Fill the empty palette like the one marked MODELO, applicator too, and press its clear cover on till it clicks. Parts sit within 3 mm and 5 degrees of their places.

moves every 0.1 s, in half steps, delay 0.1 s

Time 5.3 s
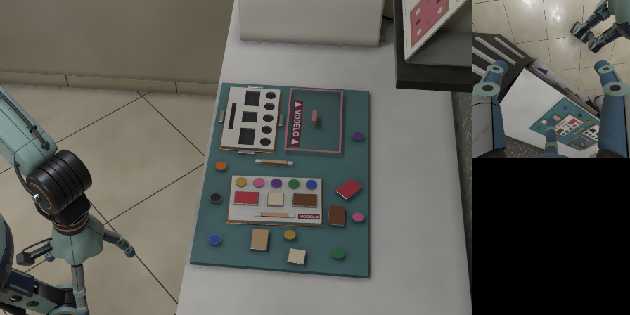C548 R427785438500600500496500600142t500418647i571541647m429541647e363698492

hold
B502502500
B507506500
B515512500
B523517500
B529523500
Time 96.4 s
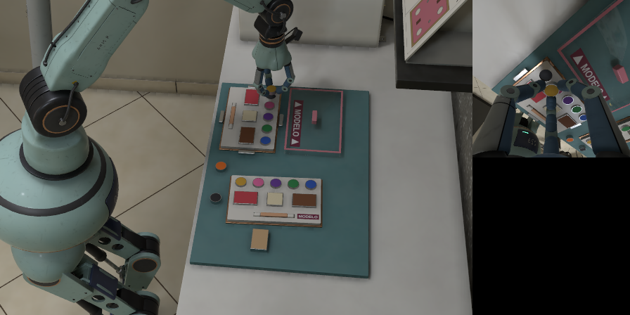C548 R512834606500600499524499403022t500481647i516510647m484510647e452719573

R498524508
R500514500
R500506498
hold
hold
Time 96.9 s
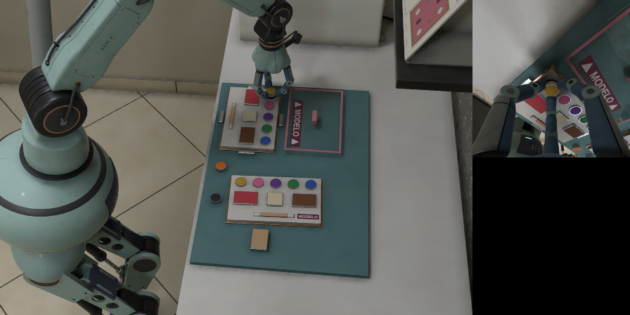C548 R512838607500600500523500403022t500481647i516510647m484510647e454721574

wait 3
R500502500
R500504500
R500506502
R500506502i495496498m506497497
R500504500
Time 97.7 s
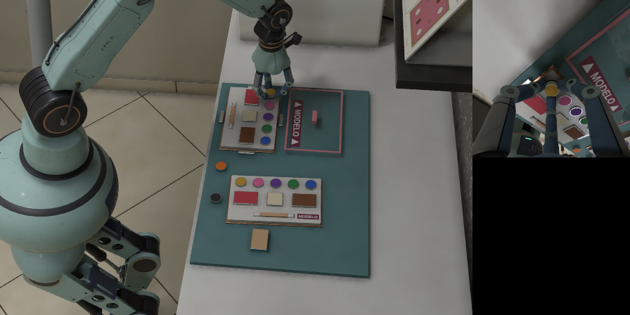C548 R512839607500600500523500403022t500481647i517510647m484510647e454721575

Rt500503499i496497499m505498498
R500502500t500501500i498500500m501499500
Rt500499500i500501500m499500500
Rt500497500i502502500m497501500
Rt500496500i504503500m496502500
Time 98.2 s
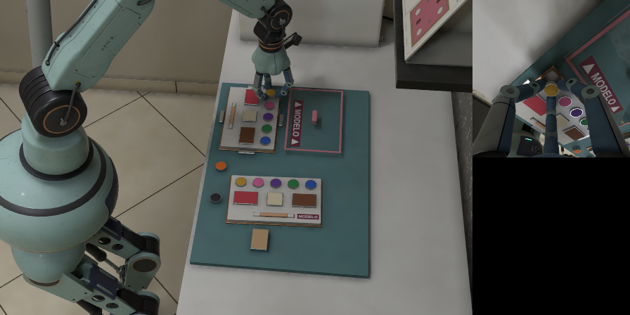C548 R512839607500600500523500403024t500480647i517510647m482510647e454721575

Ri503502500m497502500
Rt500498500i503502500
hold
Ri502501500
hold
Ri501500500
Ri499500500
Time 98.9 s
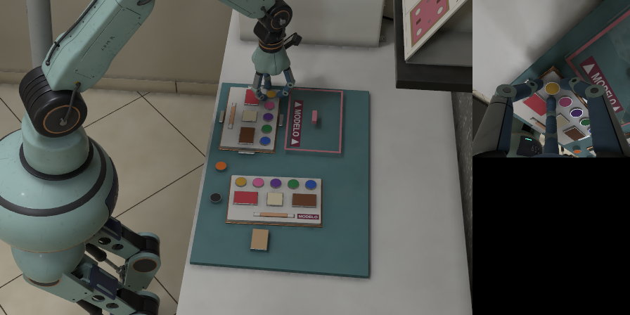C548 R512839607500600500523500403031t500477647i521513647m480512647e454721575

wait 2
R500488500m499501500
R503474496500502500500t500504500i497497500m503498500
R520464484500510498500t500504498i496497498m505497498
R539462469500518500500t500503500i497498500m503498500
R556474454500522500500t500503499i497498499m504498499
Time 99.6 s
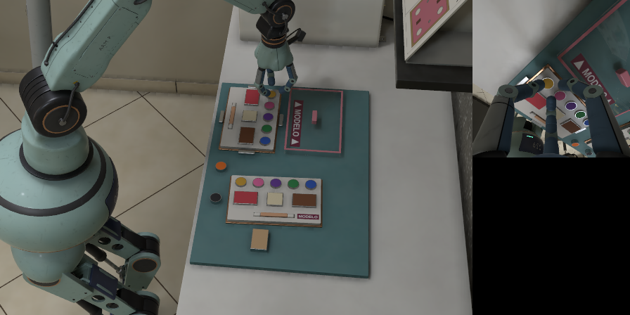C548 R518831603501600500514500401023t500480646i517510646m483510646e453719572

R569488445500526500500t500500501i500500501m500500501
R571498445500526500500t500502499i497498499m504498499
R566500448498524500500t500499501i501500501m499501501
R552502456498520500500
R542502466500516500500
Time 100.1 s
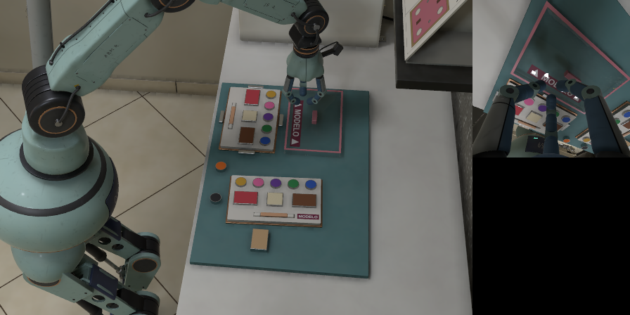C548 R534831590500600500493500400021t500481647i516509646m484509647e462726567

R529502477500510498500m499500500
R517502485500506498500
R507500493
hold
hold
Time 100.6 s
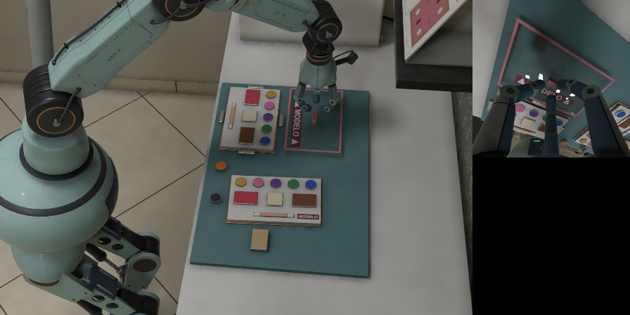C548 R539831587501600500488500401023t500480647i517509647m483509647e464729566

hold
hold
R500510500
R498520502
R498524502
R500524500
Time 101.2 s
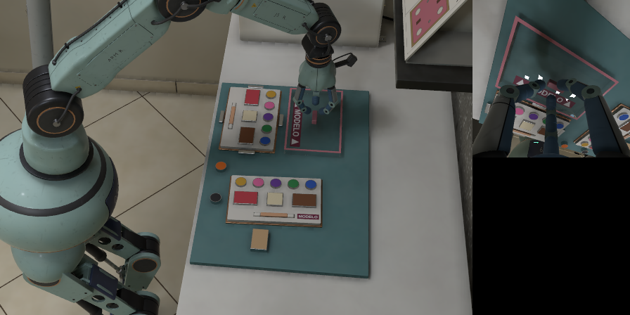C548 R538835587501600500488500401023t500480647i517509647m483509647e465730566

R500520500
R500512500
R500506500
R500504500
hold
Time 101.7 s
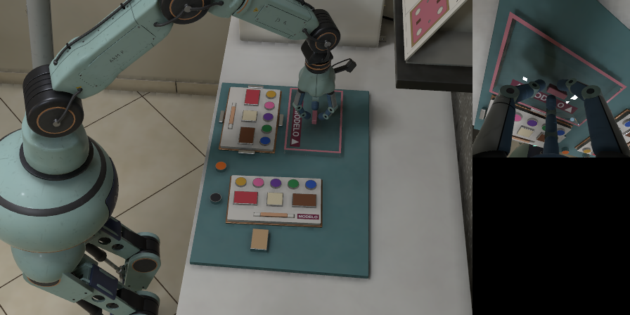C548 R538838587501600500488500401023t500480647i517509647m483509647e466731566

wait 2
Rt500506500i495498500m505498500
hold
Rt500506500i495497500m505497500
Rt500503499
Rt500503498i495497497m504497497
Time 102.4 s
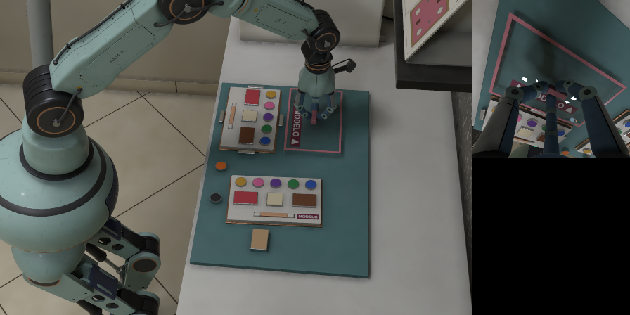C548 R538838587501600500488500401012t500486647i513507647m488507647e466731566

Rt500504498m505498497
Rt500505498i494497497m506497497
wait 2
R500482500
R496466501
R469454504
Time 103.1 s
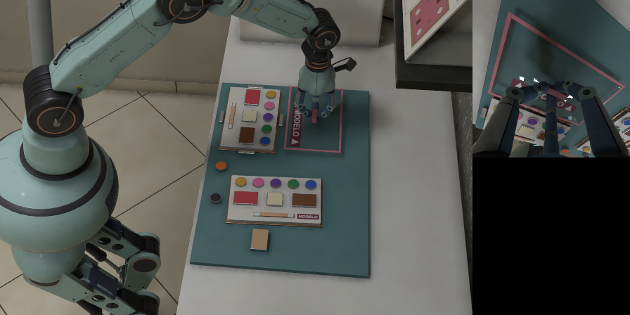C548 R538834587501600500488500401011t500487646i512507647m488507647e465729566

R437452509
R412466512i494497497m506497497
R395484513t500505498i493496497m507496497
R391498512498502502500i492496496m508496496
R400504512
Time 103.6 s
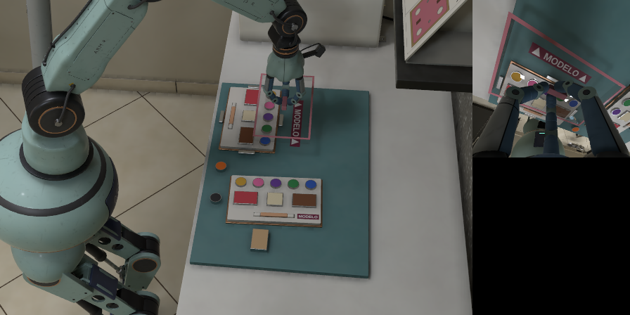C548 R511828590501600499487500401011t500488646i512507647m488507647e448714565

R416512511500500502500
R435520509
R464524505
R489522502
R500512500
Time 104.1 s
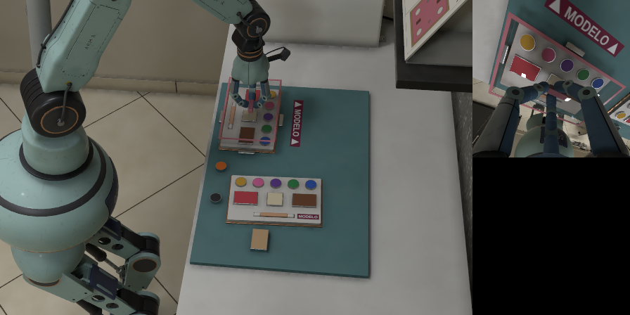C548 R500833591501600499488500401010t500488646i512507647m488507647e443710565

hold
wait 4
R500500500
hold
hold
R500502502
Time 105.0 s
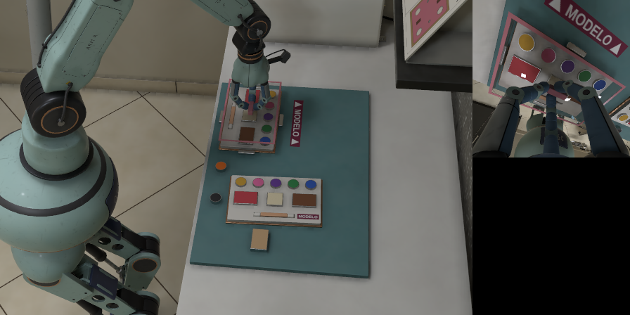C548 R500833591501600500488500401010t500488646i512507647m488507647e443710565

R502504502498500502500
R502508500
R500510500498500500500
R498512500
R500510500
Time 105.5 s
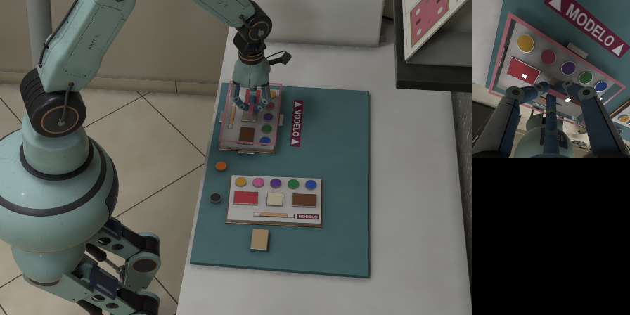C548 R500836591500600498488498401010t500488646i512507647m488507647e445711566

R500508500
R500504500
R500502500
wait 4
R500504500
R500508500
R500510500
R500514500
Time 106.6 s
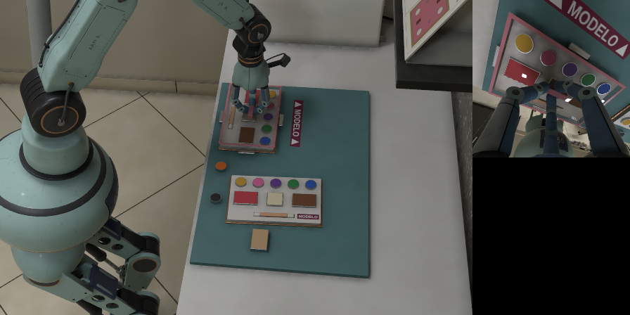C548 R500837591501600498488498401010t500488646i512507646m488507646e446712566

R500516500
R500518500
R500520500
R500522500
R500524498
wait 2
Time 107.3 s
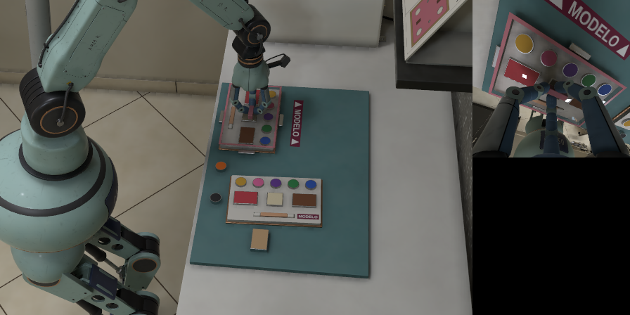C548 R500837591501600499488499401010t500488646i512508646m488507646e446712566

R500516500
R500510500
R500504500
R500498500
R500496500
hold
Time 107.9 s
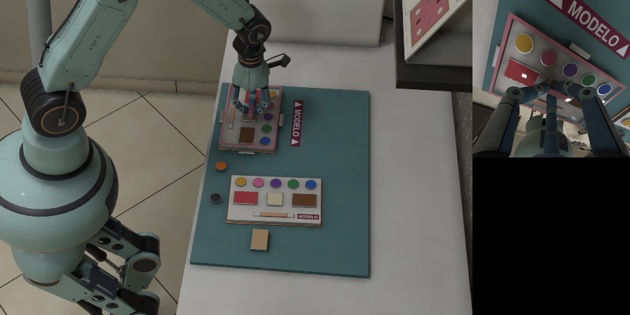C548 R500837591500600498488498401011t500488646i512507646m488507646e446712566

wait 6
R500500500i494497497m505497497
Rt500501499i498499499m502499499
Rt500499500i501501500m499501500
Rt500497500i503502500m497502500
Rt500495500i504502500m496502500
hold
Rt500496500i502501500m498501500
hold
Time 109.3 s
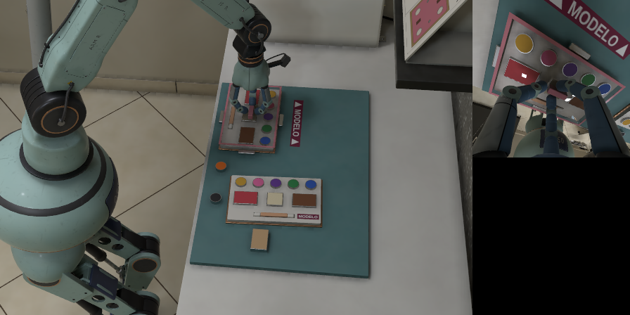C548 R500837591500600498488498401020t500483646i516510647m484509647e446712566

R500498500t500494500i505502500m495503500
R500492500t500485500i512507500m488507500
R500484500
R500472500t500491500
R500458500
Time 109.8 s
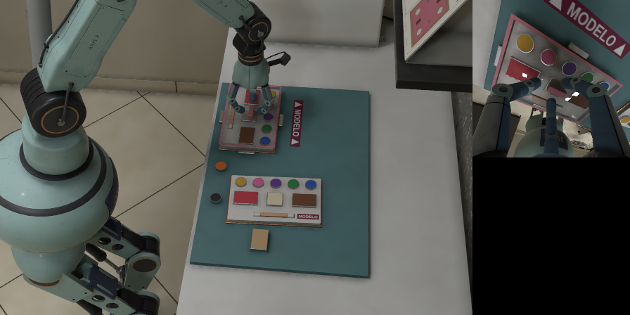C548 R500834591500600498488498401045t500468646i526515647m474515647e444710566

R500444500
R500436500
R500438500
R500448500
R500466500
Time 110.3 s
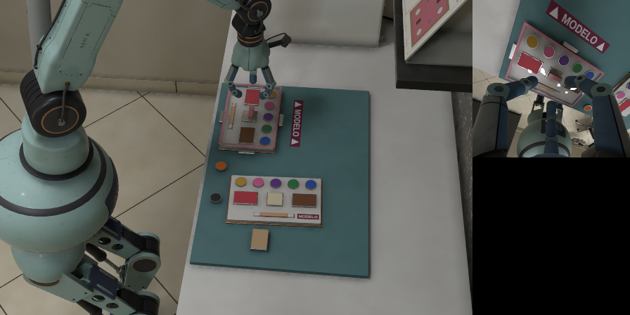C548 R500819591501600498488498401049t500467647i528517647m472516647e436705562

R502480500
R502490500
hold
hold
hold
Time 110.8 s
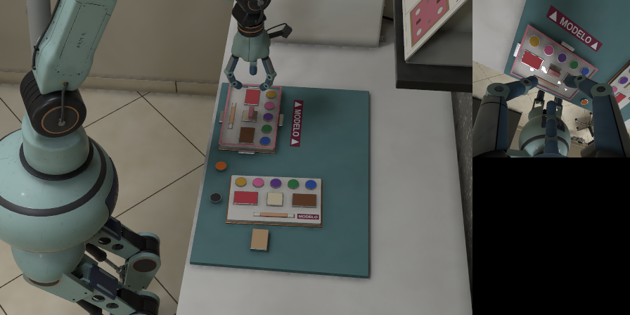C548 R500814591500600498488498401049t500467647i528517647m472516647e434705562

hold
hold
hold
hold
hold
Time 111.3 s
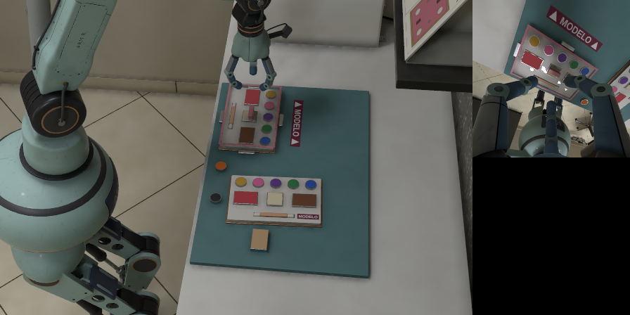C548 R500814591500600498488498401049t500467647i528517647m472516647e434705562

hold
hold
hold
hold
hold
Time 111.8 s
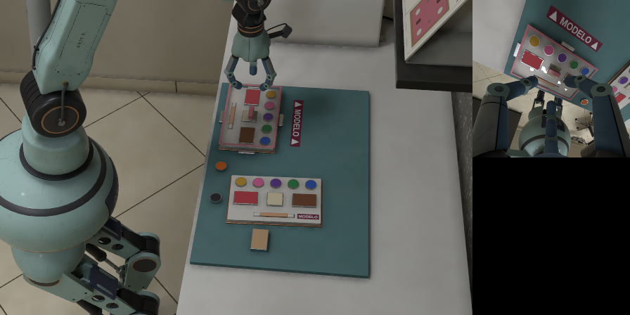C548 R500814591500600498488498401049t500467647i528517647m472516647e434705562

done
